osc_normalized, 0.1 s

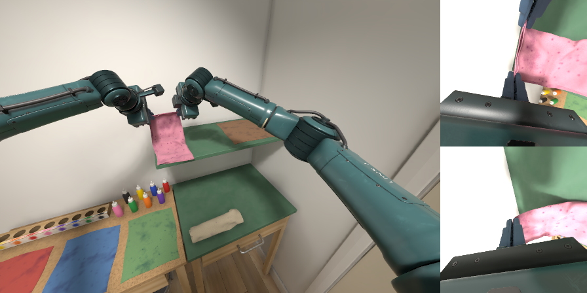R 697 18 1292, 74 34 -57, -58 -10 -81, 2. L 681 123 1288, 81 -12 -57, -58 -10 -81, 3. Base. Head -12 30. Camera 118 -19 1461, 85 -18 -50, -21 -98 0

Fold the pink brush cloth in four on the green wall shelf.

[0.013, 0.001, 0.001, 0.000, 0.000, 0.000, 1.00, 0.016, 0.000, 0.004, 0.000, 0.000, 0.000, 1.00, 0.000, 0.000, 0.000, 0.000, 0.000]
